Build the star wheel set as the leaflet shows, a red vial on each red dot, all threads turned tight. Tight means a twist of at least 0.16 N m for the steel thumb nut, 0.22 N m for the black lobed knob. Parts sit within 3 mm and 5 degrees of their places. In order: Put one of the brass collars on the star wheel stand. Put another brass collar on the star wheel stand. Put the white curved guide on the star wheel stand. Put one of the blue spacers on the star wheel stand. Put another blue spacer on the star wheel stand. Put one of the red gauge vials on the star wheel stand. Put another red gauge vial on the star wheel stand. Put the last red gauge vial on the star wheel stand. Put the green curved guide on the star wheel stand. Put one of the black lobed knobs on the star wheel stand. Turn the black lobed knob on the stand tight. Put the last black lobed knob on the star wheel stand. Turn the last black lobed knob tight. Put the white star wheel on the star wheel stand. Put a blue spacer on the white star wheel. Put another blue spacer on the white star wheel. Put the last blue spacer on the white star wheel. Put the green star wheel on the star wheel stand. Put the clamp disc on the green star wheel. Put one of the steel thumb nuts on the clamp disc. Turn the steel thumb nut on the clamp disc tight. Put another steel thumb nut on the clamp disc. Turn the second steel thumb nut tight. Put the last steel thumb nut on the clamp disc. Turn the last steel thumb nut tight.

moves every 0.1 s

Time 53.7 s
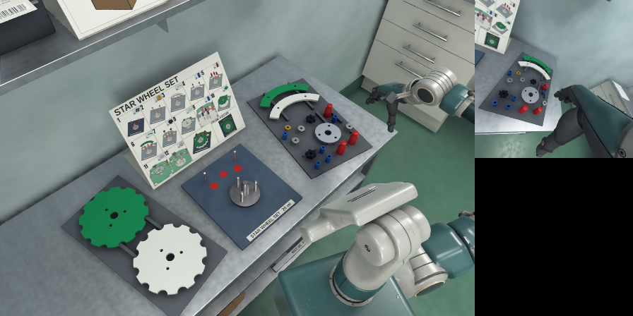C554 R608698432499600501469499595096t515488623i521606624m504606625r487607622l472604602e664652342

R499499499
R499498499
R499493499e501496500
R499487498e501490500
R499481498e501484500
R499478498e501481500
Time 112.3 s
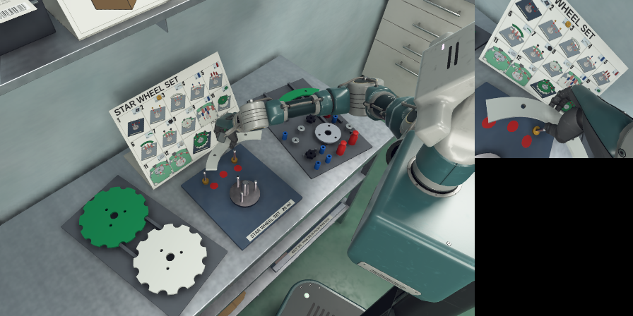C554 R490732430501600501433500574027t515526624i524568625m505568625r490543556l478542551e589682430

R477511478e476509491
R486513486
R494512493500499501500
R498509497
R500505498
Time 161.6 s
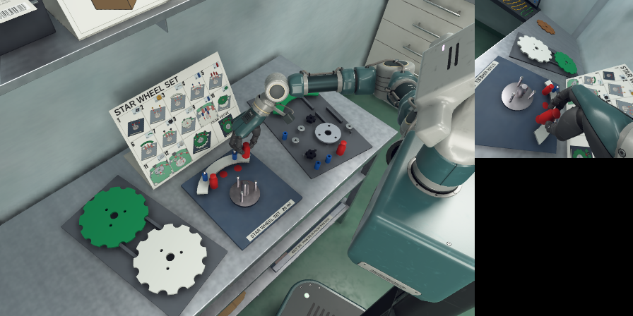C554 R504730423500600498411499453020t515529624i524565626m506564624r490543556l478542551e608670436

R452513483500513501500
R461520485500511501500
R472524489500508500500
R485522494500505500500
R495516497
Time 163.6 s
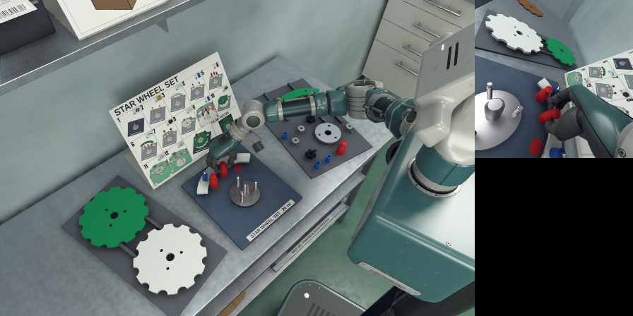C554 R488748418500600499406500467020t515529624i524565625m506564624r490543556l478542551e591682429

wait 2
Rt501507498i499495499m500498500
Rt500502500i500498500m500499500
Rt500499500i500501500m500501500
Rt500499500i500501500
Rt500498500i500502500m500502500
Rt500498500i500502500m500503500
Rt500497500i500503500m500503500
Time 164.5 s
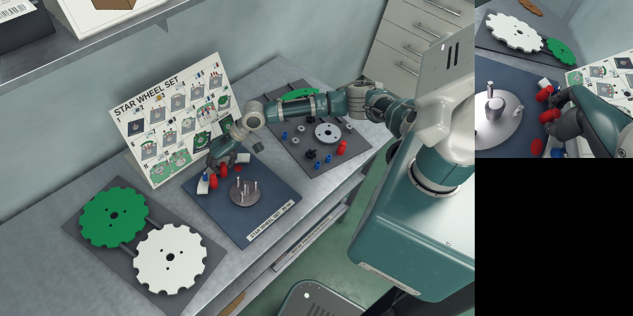C554 R488748418500600499406500467026t514526624i524568626m506567625r490543556l478542551e591683429

Rr500499502l500499501
Rr500497503l501498505
Rt501499500m500501501r500498506l500499503
R500498498r500499504l501498505
R500491498m500501500l501499504
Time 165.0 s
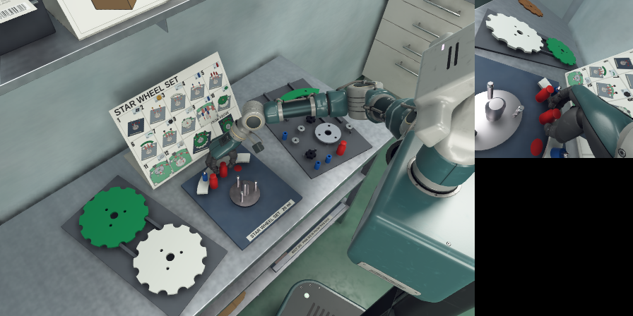C554 R488748417500600499406500467030t515524624i524570626m506569625r490540561l478540556e591683429

R501482499t500498500i500501500m500502500r500500502
R503471500500499500500r500500502l500500502
R510466502500497500500t500499500r500500502l500500502
R526474505500493500500r500500502
R543487509500489500500r500500502
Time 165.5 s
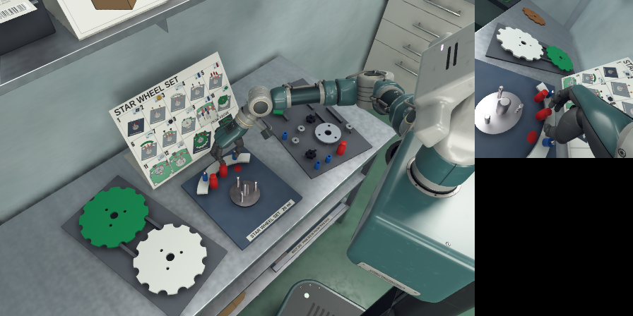C554 R495735420500600499408500461033t515523624i524571626m506571625r490540565l479539560e597677433

R552496511500487500500r500500502
R554499511500486500500
R555500511500485500500
R555500512500485500500
R555500512501485500500
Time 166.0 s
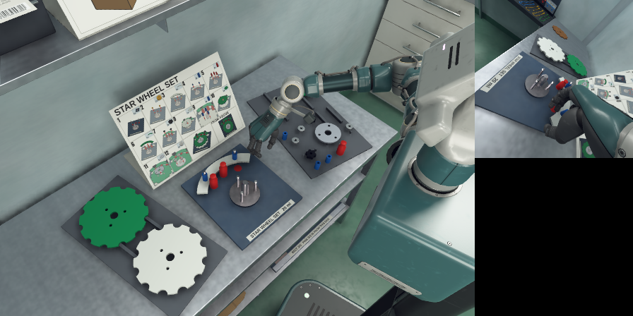C554 R524735427499600499421499438033t515523624i524571626m506571625r490540566l479539560e618665435

R555500512501485500500
R554499512500486500500
R554499511500486500500
R554500512500485500500
R555500512500485500500
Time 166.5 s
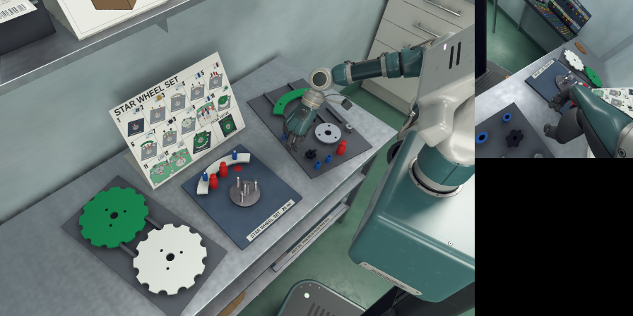C554 R553735434498600500440499420033t515523624i524571626m506571625r490540566l479539560e633650434

R555500512500485500500
R555500512501485500500
R555501511501485500500
R554501511500485500500
R549503510500487500500
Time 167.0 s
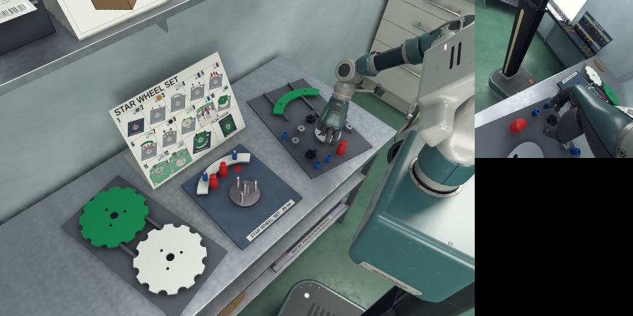C554 R581736441497600500463499407033t515523624i524571626m506571625r490540566l479539560e639634432

R542505510500489500500
R529508506500492499500
R515509502500495499500
R505507499
R501502499501500500500
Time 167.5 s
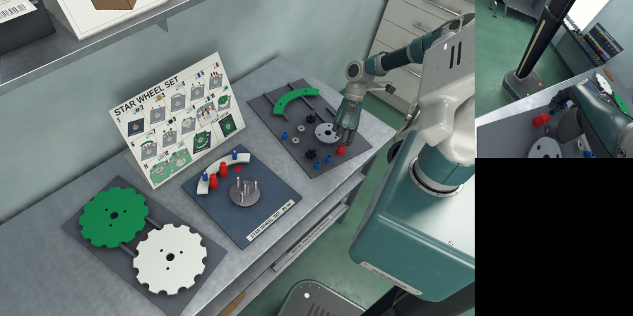C554 R592740443497600499472499404033t515523624i524571626m506571625r490540566l479539560e639633432

hold
hold
R499506498
R499514499
R500521499
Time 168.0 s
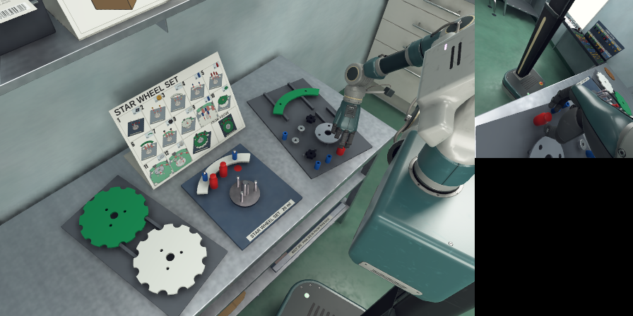C554 R592744443497600500472499404033t515523624i524571626m506571625r490540566l479539560e639635432

R500523498
R500519498
R500512499
R500505499
R500501498500500500500
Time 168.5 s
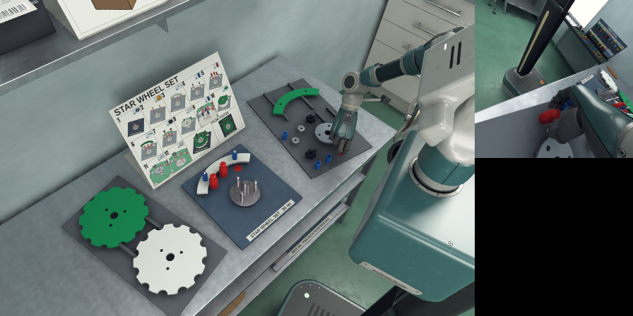C554 R592751443497600500472499404033t515523624i524571626m506571625r490540566l479539560e638642432

hold
Rt500503500i499496500m500497500
Rt500505500i499494500m500495500
Ri500494500m500495500
Rt500504500i500495500m500495500
Rt500499500i500498500m500498500
Rt501505499i499497499m500499499r500500499l500500499
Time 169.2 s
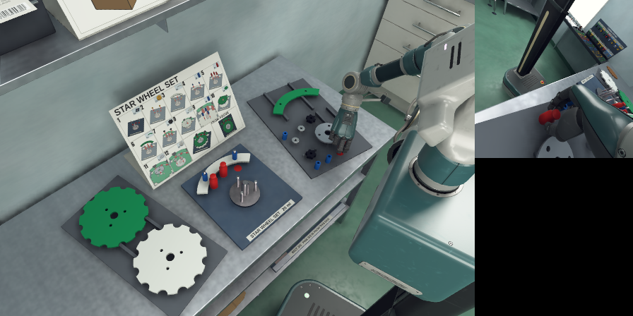C554 R592751443497600500472499404023t515526625i524564626m506565625r490540566l479539560e638642432

Rt501510497i499495498m500497498r500500497l500500497
Rt502513497i499494498m500496498l501500497
Rt501512497i499493498r500500497
Ri499492498m500496499r500500497l501501498
Rt501508498i499493498m500497499l500500498
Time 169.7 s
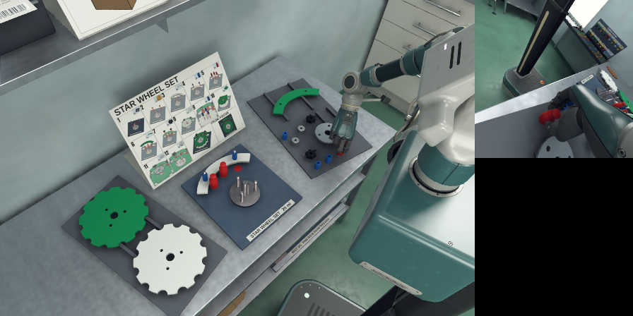C554 R592751443497600500472499404020t515529624i524564626m506564624r490540562l479540556e638642432

Rr500500497l500500498
Rr500500497l500500498
R500498499l500501498
R500491499
R498483499r500501498l500501498
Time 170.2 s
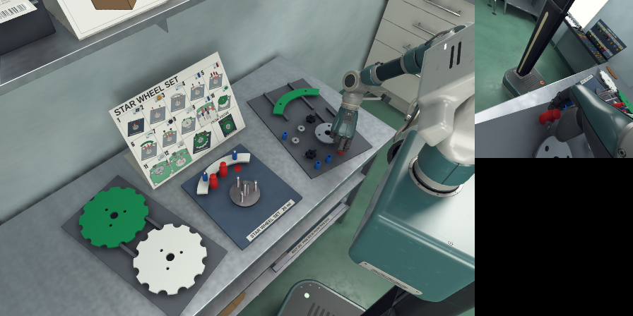C554 R591749443497600500472499404021t515528624i524564625m506564624r490540558l479541553e638641432

R488477497
R476474494500501500500
R462477491r499501499l500501499
R454483489500501500500
R449489488500501500500
